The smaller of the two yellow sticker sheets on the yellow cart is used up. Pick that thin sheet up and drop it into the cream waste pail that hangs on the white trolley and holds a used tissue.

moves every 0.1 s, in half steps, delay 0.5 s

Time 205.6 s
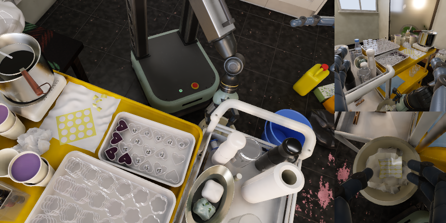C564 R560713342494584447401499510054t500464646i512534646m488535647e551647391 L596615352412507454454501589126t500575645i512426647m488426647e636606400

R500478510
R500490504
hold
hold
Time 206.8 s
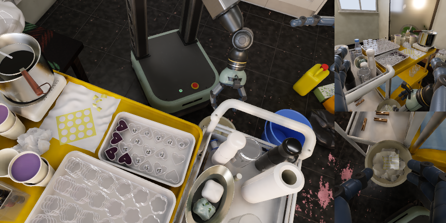C564 R561697349492582444401498510054t500464646i512534646m488535647e551635400 L596615352412507454454501589126t500575645i512426647m488426647e636606400

hold
hold
hold
hold
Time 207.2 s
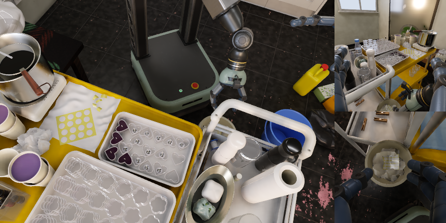C564 R561697349492582444401498510054t500464646i512534646m488535647e551635400 L596615352412507454454501589126t500575645i512426647m488426647e636606400

done
